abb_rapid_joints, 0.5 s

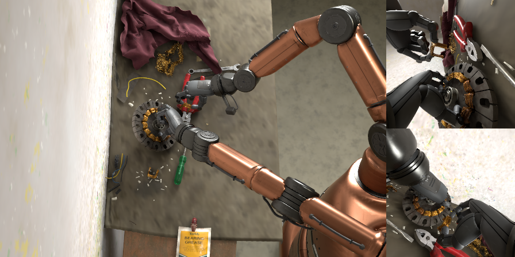R joints 59 48 37 104 -13 -20 -27, 570 -356 80, 38 20 -90, 92 -20 34, 15, tips 15 19 91, 14 56 92, 6 38 52, -8 36 47. L joints -30 100 4 27 32 3 -105, 652 -304 55, 71 -6 -71, -12 97 -20, 33, tips 10 -8 92, 13 -72 93, 5 -36 62, -8 -34 56. Torso joints 30. Camera 583 485 1803, -2 -41 -91, -100 -1 2
T_ROB_R: MoveAbsJ [58.9,48.3,37.0,104.3,-13.2,-19.8,-27.1], vmax, fine, tool0;
T_ROB_R: g_MoveTo 14.8;
T_ROB_R: Set_thumb [14.6,19.2,91.1];
T_ROB_R: Set_index [14.3,55.6,92.4];
T_ROB_R: Set_middle [5.7,37.6,52.3];
T_ROB_R: Set_ring [-8.4,36.3,46.5];
T_ROB_L: MoveAbsJ [-30.4,99.8,3.7,27.1,32.1,3.1,-105.4], vmax, fine, tool0;
T_ROB_L: g_MoveTo 33.5;
T_ROB_L: Set_thumb [9.9,-8.1,92.0];
T_ROB_L: Set_index [12.6,-72.0,93.4];
T_ROB_L: Set_middle [4.7,-36.4,62.3];
T_ROB_L: Set_ring [-8.5,-33.8,55.7];
Set_torso [29.8];

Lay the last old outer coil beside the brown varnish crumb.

T_ROB_R: MoveAbsJ [54.2,44.6,28.7,112.9,-3.1,-12.7,-24.5], vmax, fine, tool0;
T_ROB_R: g_MoveTo 11.4;
T_ROB_R: Set_thumb [13.9,20.7,89.3];
T_ROB_R: Set_index [15.2,50.0,89.7];
T_ROB_R: Set_middle [5.7,37.6,53.3];
T_ROB_R: Set_ring [-8.4,36.3,47.5];
T_ROB_L: MoveAbsJ [-30.9,105.2,-3.2,17.8,33.0,8.3,-99.9], vmax, fine, tool0;
T_ROB_L: g_MoveTo 48.8;
T_ROB_L: Set_thumb [13.4,2.7,92.2];
T_ROB_L: Set_index [14.5,-83.4,94.0];
T_ROB_L: Set_ring [-8.5,-33.8,55.1];
